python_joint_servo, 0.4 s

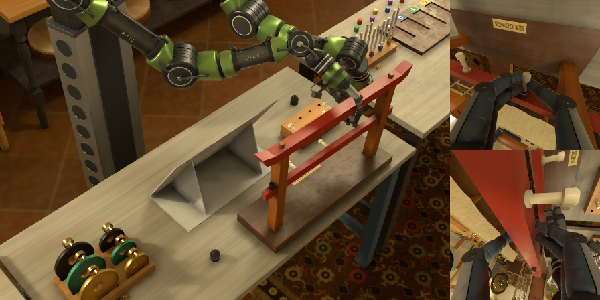R joints -33 39 70 -39 -56 -111, 740 136 367, 46 28 -84, -86 39 -34, 32, tips 0 -25 145, 12 24 146, -12 23 146. L joints 3 38 57 -16 -80 -99, 730 220 222, 15 -38 -91, 23 91 -34, 4, tips 0 11 145, 12 -11 146, -12 -9 146. Torso joints 693. Base. Camera 1160 -1203 1587, -37 58 -72, 84 54 1
right.servo_j([-0.580, 0.682, 1.218, -0.684, -0.981, -1.937])
right.gripper.move(0.032)
right.move_thumb(0.000, -0.025, 0.145)
right.move_index(0.012, 0.024, 0.146)
right.move_middle(-0.012, 0.023, 0.146)
left.servo_j([0.048, 0.669, 1.001, -0.282, -1.389, -1.727])
left.gripper.move(0.004)
left.move_thumb(0.000, 0.011, 0.145)
left.move_index(0.012, -0.011, 0.146)
left.move_middle(-0.012, -0.009, 0.146)
torso.move(0.693)
base.move(0.000, 0.000, 0.000)

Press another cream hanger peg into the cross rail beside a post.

right.servo_j([-0.581, 0.681, 1.218, -0.686, -0.980, -1.937])
right.gripper.move(0.017)
right.move_thumb(0.000, -0.005, 0.138)
right.move_index(0.012, 0.009, 0.142)
right.move_middle(-0.012, 0.010, 0.141)
left.servo_j([0.042, 0.703, 0.942, -0.284, -1.359, -1.711])
left.gripper.move(0.000)
left.move_thumb(0.000, -0.009, 0.135)
left.move_index(0.012, 0.006, 0.139)
left.move_middle(-0.012, 0.007, 0.139)
